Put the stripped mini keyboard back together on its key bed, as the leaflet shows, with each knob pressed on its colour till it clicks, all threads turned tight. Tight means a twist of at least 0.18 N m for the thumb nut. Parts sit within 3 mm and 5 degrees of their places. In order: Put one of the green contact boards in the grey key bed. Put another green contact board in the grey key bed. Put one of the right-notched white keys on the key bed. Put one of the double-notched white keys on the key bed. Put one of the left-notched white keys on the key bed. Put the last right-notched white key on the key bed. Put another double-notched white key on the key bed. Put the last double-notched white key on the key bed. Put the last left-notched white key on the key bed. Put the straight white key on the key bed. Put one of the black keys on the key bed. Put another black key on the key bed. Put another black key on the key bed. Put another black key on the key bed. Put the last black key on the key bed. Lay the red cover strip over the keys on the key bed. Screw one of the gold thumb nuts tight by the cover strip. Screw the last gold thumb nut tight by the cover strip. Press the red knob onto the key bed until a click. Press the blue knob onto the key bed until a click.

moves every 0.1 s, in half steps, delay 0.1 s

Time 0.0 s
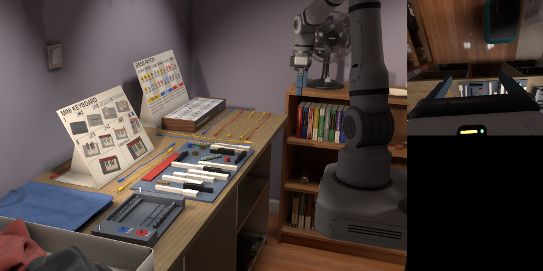C518 R587607685500600499468499405110e607508603

hold
B503500500
B512500500
B523500500
B534500500
B541500500
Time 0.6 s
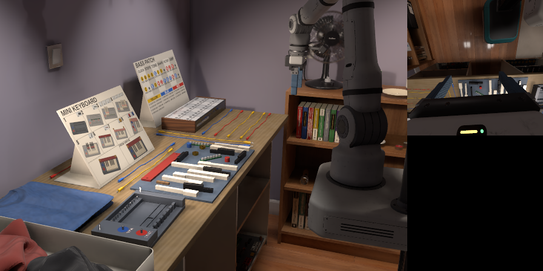C518 R577607688500600499468499405110e599508606

B546500501
B548500501
B546500501
B539500501
B530500501
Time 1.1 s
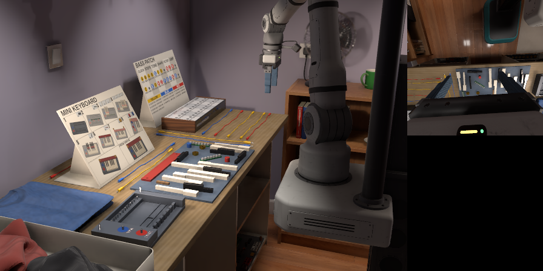C518 R557607695500600499468499405110e578508613

B520500501
hold
hold
hold
R493500502500496500500 B500500500
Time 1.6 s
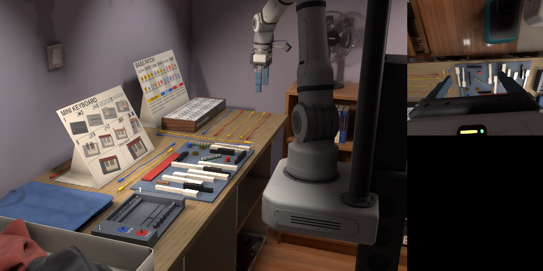C518 R553607696500600499468499405110e573508615

R484506505500492500500
R469518510500482500500
R457532515500474500500
R442550520500468500500
R435566522500464500460
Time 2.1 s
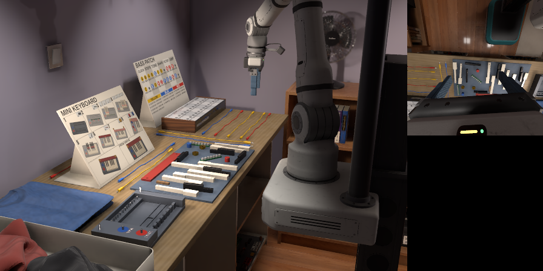C518 R544613699500600499485499401110e569510621

R433580523500462500460
R433590523502462501460
R433596523501462503500
R433600521501462503460
R433602523502462501460
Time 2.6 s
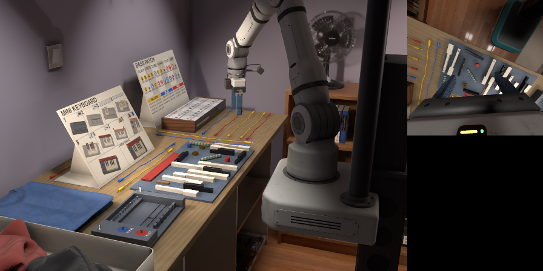C518 R527636705500600499519499402082e557520638

R433600523502462501460
R435594522500462500460
R440588520499466502460
R454576518501472503465
R466564512502480501500
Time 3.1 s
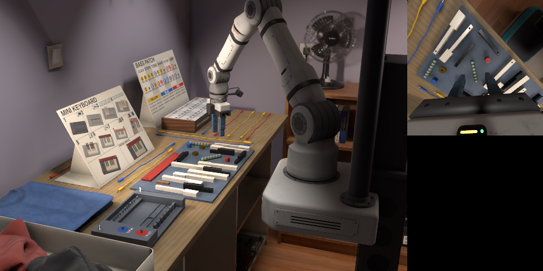C518 R511661711500600499550499413033e544535653

R483544507502490501500
R493530502
hold
R500504500
hold
